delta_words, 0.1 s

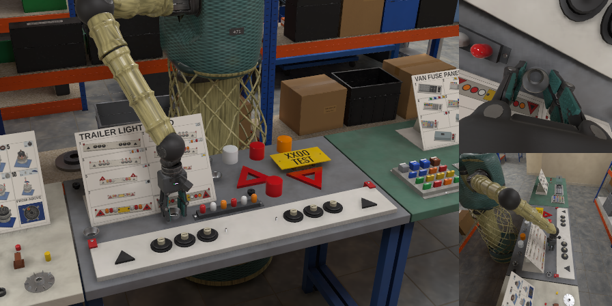R -172 1021 1446, 0 100 -1, -87 -1 -49, 44. Base. Camera 1058, 0 49 87, 100 -1 0

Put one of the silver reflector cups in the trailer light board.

R right 12 up 26 near 6 ccw 11 close 9 B500500500
